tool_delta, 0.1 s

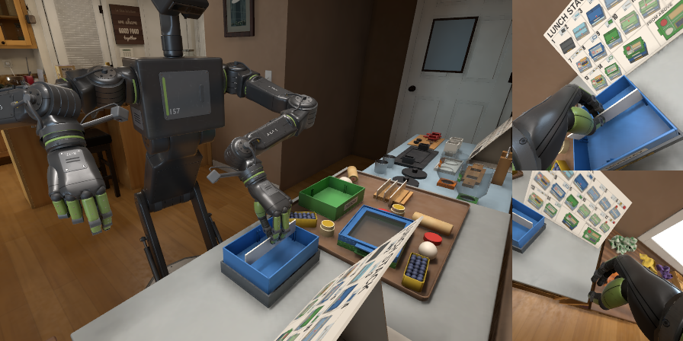R -290 293 435, -5 100 6, 61 7 -79, 17, tips 15 31 125, 24 63 125, 6 63 125, -10 41 66, -21 39 60. L 43 421 561, 10 99 -8, -70 13 70, 0, tips 16 -41 124, 24 -53 125, 6 -53 125, -10 -43 56, -22 -42 51. Base. Camera 512, 0 40 92, 100 0 0

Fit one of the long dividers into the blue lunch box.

R500500500500500500500t500500500m500500499r500500500l500500500 L500502506t503482492i498508497m499509495r500500500l500500500 B500500500
